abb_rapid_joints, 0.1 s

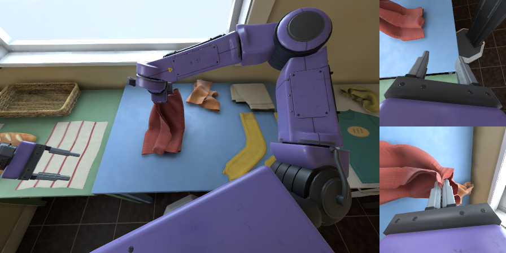R joints 122 27 62 107 58 88 -17, 545 -102 1003, 46 -18 -87, 81 -31 49, 7. L joints 98 83 80 111 104 100 -137, 391 262 990, -25 -66 -71, -79 56 -24, 60. Torso joints 731. Base. Head -24 57. Camera 114 -28 1433, 49 -22 -84, -41 -91 0
T_ROB_R: MoveAbsJ [122.3,26.9,61.7,106.6,58.5,87.9,-16.8], vmax, fine, tool0;
T_ROB_R: g_MoveTo 7.0;
T_ROB_L: MoveAbsJ [98.1,83.3,80.1,111.3,104.3,100.2,-137.2], vmax, fine, tool0;
T_ROB_L: g_MoveTo 60.4;
Set_torso [730.5];
Set_base [0.0,0.0,0.0];
Set_head [-24.0,57.4];

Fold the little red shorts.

T_ROB_R: MoveAbsJ [119.2,25.6,58.5,103.2,52.6,83.7,-14.3], vmax, fine, tool0;
T_ROB_R: g_MoveTo 5.2;
Set_base [0.2,0.0,0.0];
